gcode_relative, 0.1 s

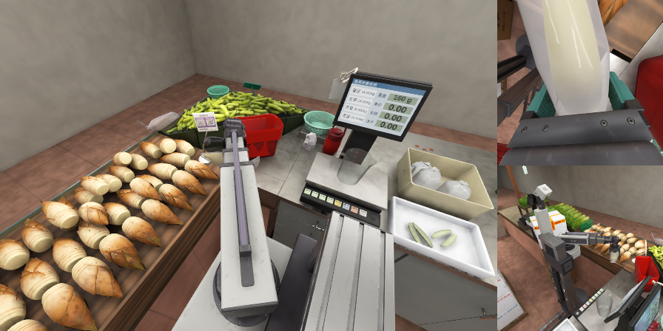R 354 -403 218, 13 6 -99, 58 -82 2, 81. Base. Head -62 46. Camera -7 98 812, 33 -62 -71, -88 -47 0

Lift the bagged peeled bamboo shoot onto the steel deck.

G91 G1 X-19.4 Y-12.7 Z-0.3 A-0.3 B0.5 C1.5 S74.9
